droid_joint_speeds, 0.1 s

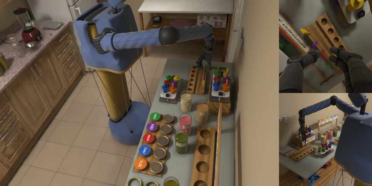R joints 108 2 -114 87 -69 27 19, 734 157 167, -14 -1 -99, -90 42 12, 24, tips 0 -24 176, 15 22 178, -15 22 178. Torso joints 698. Base. Camera 1188 -1379 1397, -44 59 -68, 86 50 -11

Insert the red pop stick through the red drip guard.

[-0.04, -0.18, -0.02, -0.31, -0.04, 0.10, -0.08, 0.84, 0.000, 0.000, 0.000, 0.000, 0.000, 0.000, 0.000, 0.000, 0.000, 0.000, 0.000, 0.000, 0.00]
